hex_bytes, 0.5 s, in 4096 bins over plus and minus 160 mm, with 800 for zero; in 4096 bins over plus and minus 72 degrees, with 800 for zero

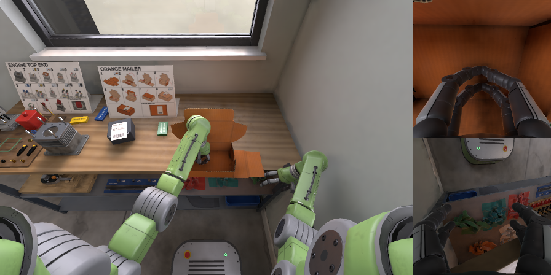R 330 777 312, -36 93 2, -93 -36 6, 110, tips 18 -63 147, 18 63 147, -18 63 146, -18 -63 146. L -30 701 411, 0 100 2, -100 0 3, 0, tips 19 3 145, 18 -6 145, -18 -5 145, -18 4 145. Base. Head 0 52. Camera 1567, 0 79 62, 100 0 0

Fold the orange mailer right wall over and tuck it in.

7EB8097FF8008008001F78008008008008008008007FE80E800800800800800800800800800FF6800800800800800800800800800800800800800800800800800
